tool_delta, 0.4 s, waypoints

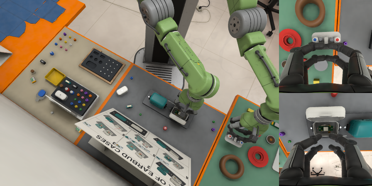R 205 789 231, 0 100 0, -85 0 53, 17, tips 18 -16 146, 18 16 147, -18 16 147, -18 -16 147. L 413 790 108, -17 95 -26, -85 0 53, 4, tips 19 11 131, 18 -9 131, -18 -6 130, -18 6 130. Base. Camera 853, 0 94 35, 100 0 0

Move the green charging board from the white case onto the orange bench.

R512503526500501499501t500500501i500500500m500500500r500500500 L501500500500500500496t500496497i500507496m500503498r500497498 B500500500
